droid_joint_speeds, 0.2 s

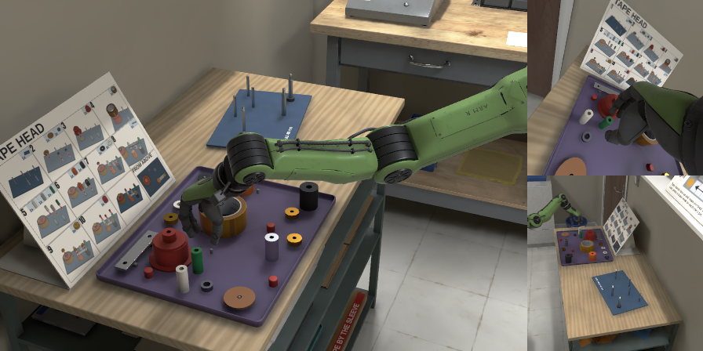R joints 43 45 58 -90 59, 523 -638 123, -1 0 -100, 4 -100 0, 33, tips 15 23 124, 24 71 126, 6 71 125, -10 40 66. Torso joints 687. Base. Camera 1244 134 918, -64 -55 -54, -64 76 -2

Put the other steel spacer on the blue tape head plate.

[-0.01, 0.00, 0.01, -0.01, 0.00, 0.65, 0.000, 0.000, 0.000, 0.000, 0.000, 0.000, 0.000, 0.000, 0.000, 0.000, 0.000, 0.000, 0.000, 0.000, 0.000, 0.18]
